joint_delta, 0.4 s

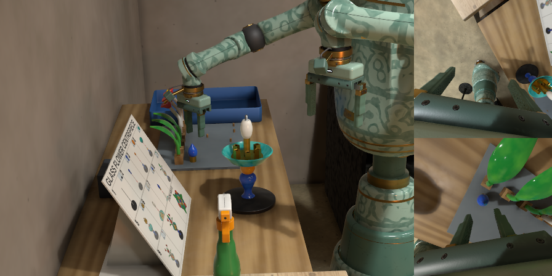R joints 58 45 -63 80 98 -103 -140, 506 -321 111, 0 1 -100, 38 -93 -1, 45. L joints 117 67 -103 110 -118 118 -152, 409 345 361, -1 0 -100, 42 -91 0, 110. Torso joints 424. Base. Camera 1118 1500 847, -31 -88 -37, -94 35 -4

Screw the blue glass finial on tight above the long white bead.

R496478498466480513484500 L500500500499500500500500 B500500500
